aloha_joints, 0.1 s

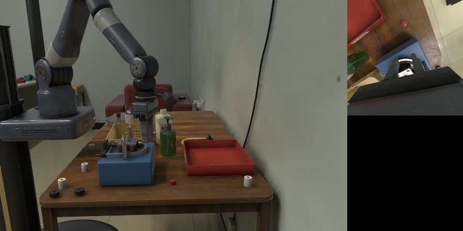R joints 33 44 91 0 45 -18, 435 -245 147, 0 0 -100, -25 -97 0, 36. Torso joints 537. Base. Camera 505 -1097 414, 2 97 -23, 100 -2 -2
[0.579, 0.767, 1.593, -0.002, 0.777, -0.322, 0.32, 0.537, 0.000, 0.000, 0.000]

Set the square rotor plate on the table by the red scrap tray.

[0.590, 0.632, 1.770, -0.003, 0.744, -0.497, 0.32, 0.537, 0.000, 0.000, 0.000]
